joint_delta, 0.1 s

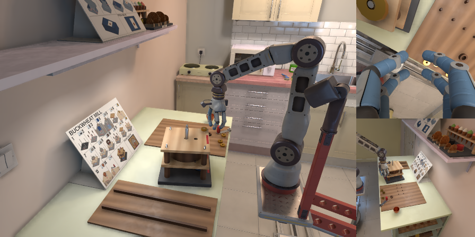R joints 17 -5 125 0 60 40, 639 -102 177, 0 0 -100, 54 -84 0, 22, tips 19 -19 147, 18 19 146, -18 18 146, -18 -19 147. Torso joints 338. Base. Camera 552 1035 746, 22 -88 -43, -97 -25 1

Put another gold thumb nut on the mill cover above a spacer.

R540517542493441194499t500500500i500500500m500500500r500499500 B500500500
